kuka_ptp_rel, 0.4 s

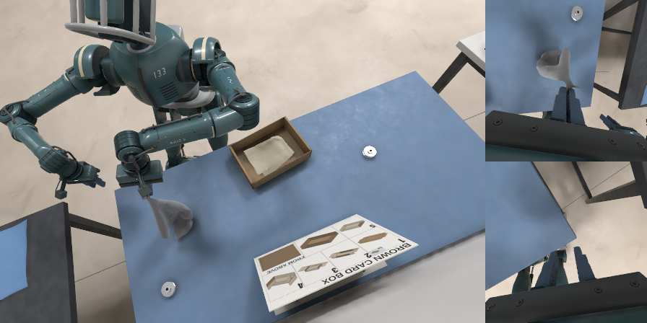R joints 88 54 -84 110 -90 94 51, 431 -231 932, 0 0 -100, 9 -100 0, 28. L joints 109 28 -87 91 100 -86 -100, 505 60 1082, 22 -18 -96, 24 -94 24, 3. Torso joints 347. Base. Camera 724 438 1776, -41 -12 -90, -5 99 -11

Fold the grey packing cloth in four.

L: PTP_REL {A1 -2.23, A2 6.02, A3 -0.47, A4 7.80, A5 -1.02, A6 1.07, A7 1.53}
L: GRIP(4.3)
